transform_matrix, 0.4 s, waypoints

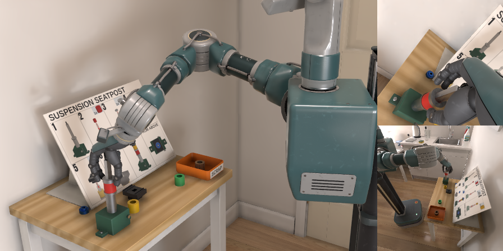R 557 -67 905, 0 -1 -100, 91 -41 1, 42, tips 15 18 124, 24 75 126, 6 76 125, -10 41 64, -22 39 59. Base. Camera 137 979 1469, 18 -92 -36, -98 -18 -3
matrix: 0.410 0.912 0.005 0.557 0.912 -0.410 -0.007 -0.067 -0.005 0.007 -1.000 0.905; gripper: 0.042; thumb: 0.015 0.018 0.124; index: 0.024 0.075 0.126; middle: 0.006 0.076 0.125; ring: -0.010 0.041 0.064; little: -0.022 0.039 0.059
base: 0.000 0.000 0.000

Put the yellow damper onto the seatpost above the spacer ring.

matrix: 0.410 0.912 0.004 0.557 0.912 -0.409 -0.007 -0.068 -0.005 0.007 -1.000 1.001; middle: 0.006 0.077 0.125; ring: -0.010 0.041 0.066; little: -0.021 0.039 0.059
